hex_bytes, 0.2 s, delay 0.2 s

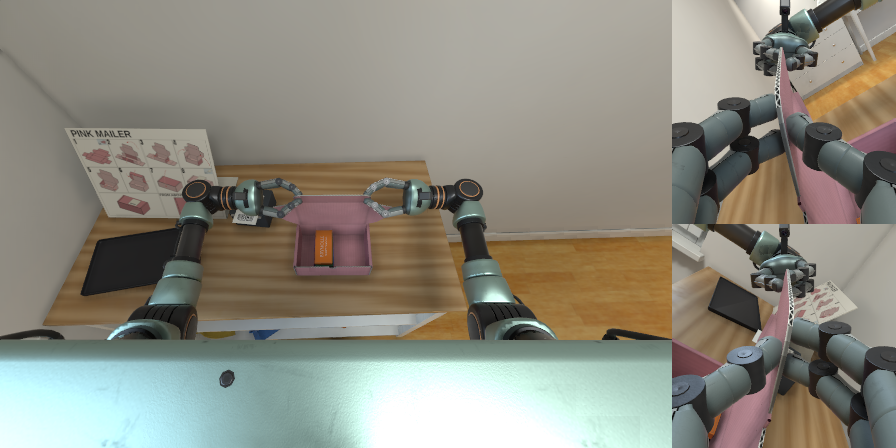R 85 516 378, -100 1 0, 0 -59 81, 0, tips 0 -8 145, 12 10 147, -12 4 146. L -100 515 377, 100 0 1, 1 59 -81, 0, tips 0 9 145, 12 -9 147, -12 -4 146. Base. Head 0 60. Camera 770, 0 86 50, 100 0 0

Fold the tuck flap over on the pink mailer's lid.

84D717802800800484FFF80080080080080080080080080084F8ED8007E97F6B79FEC800800800800800800800800800800800800800800
